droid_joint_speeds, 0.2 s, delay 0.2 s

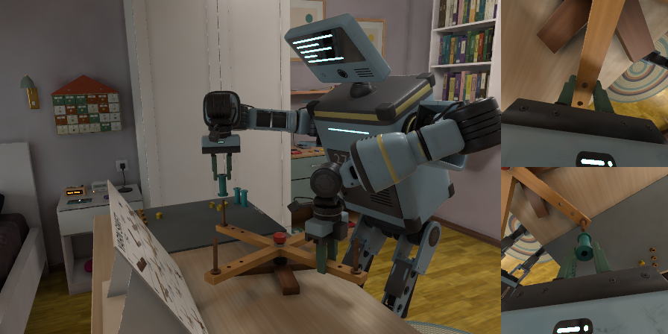R joints 120 22 -82 78 -87 102 -6, 563 -118 217, 0 -2 -100, 89 -46 1, 29. L joints 132 44 -124 104 -82 67 -23, 495 253 60, -1 0 -100, -98 -22 1, 32. Torso joints 430. Base. Camera 1079 838 482, -53 -82 -22, -84 55 -3

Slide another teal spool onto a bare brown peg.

[-0.03, 0.01, -0.01, 0.04, -0.03, -0.03, 0.02, 0.81, 0.00, -0.01, 0.00, 0.00, 0.00, 0.00, 0.00, 0.79, 0.000, 0.000, 0.000, 0.00]
